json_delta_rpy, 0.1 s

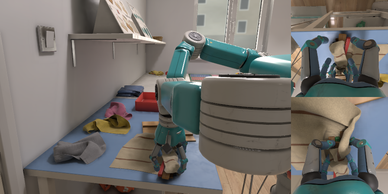R 426 0 20, 0 2 -100, -71 71 1, 44, tips 0 -23 121, 26 0 122, 0 34 124, -37 0 124. L 422 139 50, -1 -15 -99, 71 69 -11, 73, tips 0 44 123, 43 0 123, 0 -43 124, -44 0 123. Base. Camera 398 663 371, 17 -95 -24, -98 -18 0

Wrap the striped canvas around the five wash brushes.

{"right": {"grip": 0.23}, "left": {"position": {"x": -0.1, "y": 3.3, "z": 3.5}, "rotation": {"roll": -1.0, "pitch": 0.0, "yaw": 0.0}, "grip": 0.51, "thumb": {"thumb_x": 0.0, "thumb_y": -2.0, "thumb_z": 0.0}, "index": {"index_x": -2.1, "index_y": 0.0, "index_z": 0.0}, "middle": {"middle_x": 0.0, "middle_y": 2.2, "middle_z": 0.0}, "ring": {"ring_x": 2.1, "ring_y": 0.0, "ring_z": 0.0}}}
